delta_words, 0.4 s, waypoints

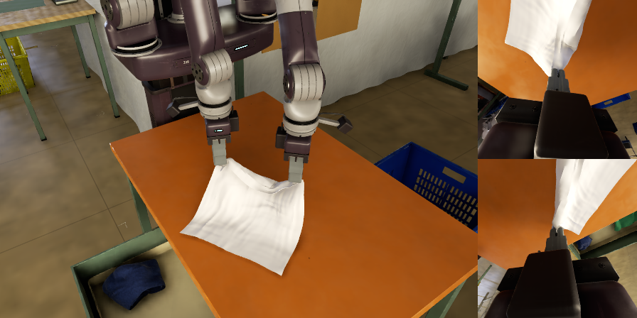R -59 525 671, 1 100 0, 15 0 -99, 2. L 109 540 623, -1 100 -1, 22 1 97, 2. Base. Camera 1481, -2 62 79, 100 3 0

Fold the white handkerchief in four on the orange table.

R right 13 up 61 near 43 ccw 13 open 1 L right 17 up 62 away 30 tipaway 1 ccw 21 open 2 B500500500
